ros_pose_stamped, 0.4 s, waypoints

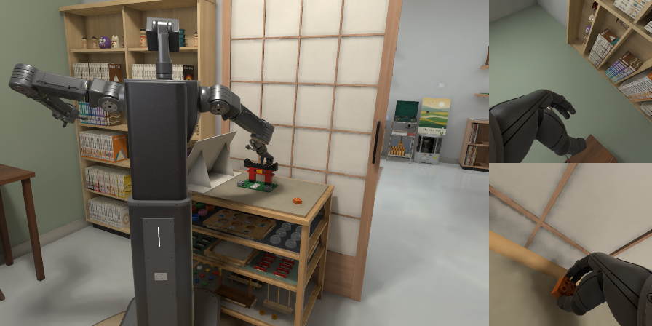R 596 -479 66, 0 -1 -100, 68 -74 1, 26, tips 13 20 104, 19 59 105, 5 58 105, -8 33 50, -18 33 45. L 441 600 345, 54 45 -71, -55 -45 -71, 41, tips 13 -12 104, 20 -66 105, 5 -66 105, -8 -33 55, -18 -33 50. Base. Camera -1232 -242 578, 97 -6 -25, -5 -100 3
right_pose: {position: {x: 0.5959, y: -0.4788, z: 0.0658}, orientation: {x: 0.932, y: 0.363, z: 0.000, w: 0.003}}
right_gripper: {position: 0.0262}
right_thumb: {thumb_x: 0.0130, thumb_y: 0.0196, thumb_z: 0.1044}
right_index: {index_x: 0.0195, index_y: 0.0585, index_z: 0.1052}
right_middle: {middle_x: 0.0046, middle_y: 0.0583, middle_z: 0.1052}
right_ring: {ring_x: -0.0081, ring_y: 0.0334, ring_z: 0.0505}
right_little: {little_x: -0.0177, little_y: 0.0334, little_z: 0.0452}
left_pose: {position: {x: 0.4408, y: 0.6000, z: 0.3453}, orientation: {x: -0.837, y: 0.392, z: -0.161, w: 0.347}}
left_gripper: {position: 0.0411}
left_thumb: {thumb_x: 0.0125, thumb_y: -0.0122, thumb_z: 0.1045}
left_index: {index_x: 0.0202, index_y: -0.0658, index_z: 0.1054}
left_middle: {middle_x: 0.0051, middle_y: -0.0661, middle_z: 0.1051}
left_ring: {ring_x: -0.0082, ring_y: -0.0334, ring_z: 0.0553}
left_little: {little_x: -0.0180, little_y: -0.0325, little_z: 0.0503}
base: {forward: 0.0000, left: 0.0000, turn_left: 0.000}

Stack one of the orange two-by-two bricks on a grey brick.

right_pose: {position: {x: 0.5518, y: -0.4419, z: 0.1607}, orientation: {x: 0.918, y: 0.397, z: 0.003, w: 0.002}}
right_gripper: {position: 0.0112}
right_thumb: {thumb_x: 0.0141, thumb_y: 0.0426, thumb_z: 0.0975}
right_index: {index_x: 0.0181, index_y: 0.0470, index_z: 0.1024}
right_middle: {middle_x: 0.0044, middle_y: 0.0470, middle_z: 0.1014}
right_ring: {ring_x: -0.0081, ring_y: 0.0345, ring_z: 0.0473}
right_little: {little_x: -0.0177, little_y: 0.0346, little_z: 0.0432}
left_pose: {position: {x: 0.4404, y: 0.5996, z: 0.3457}, orientation: {x: -0.837, y: 0.392, z: -0.161, w: 0.347}}
left_gripper: {position: 0.0412}
left_thumb: {thumb_x: 0.0127, thumb_y: -0.0120, thumb_z: 0.1045}
left_little: {little_x: -0.0174, little_y: -0.0324, little_z: 0.0498}
base: {forward: 0.0001, left: 0.0002, turn_left: 0.000}
